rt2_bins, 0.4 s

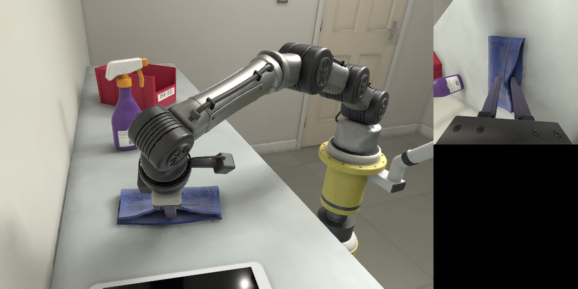R 544 110 28, -16 -55 -82, 24 78 -58, 22. Camera 652 556 374, -36 -82 -45, -92 38 3

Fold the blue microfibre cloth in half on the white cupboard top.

0 130 133 142 140 125 128 58
